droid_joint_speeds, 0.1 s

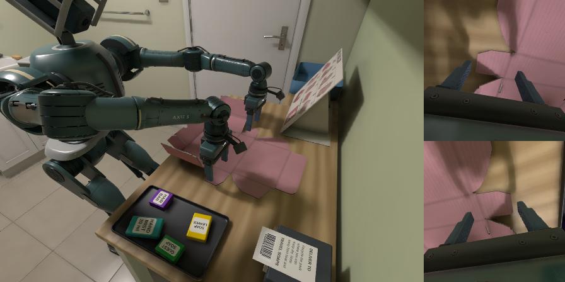R joints 106 24 -118 78 111 -71 64, 544 -130 46, 1 6 -100, -30 -95 -6, 84. L joints 89 11 -87 35 91 -90 7, 633 151 49, -3 -7 -100, -29 -95 7, 84. Torso joints 285. Base. Camera 643 -589 509, -20 77 -61, 97 23 -2

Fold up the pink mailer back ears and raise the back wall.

[-0.05, -0.10, -0.22, -0.06, 0.07, 0.23, -0.03, 0.24, -0.13, 0.01, -0.02, 0.02, -0.04, 0.13, 0.00, 0.24, 0.000, 0.000, 0.000, 0.00]
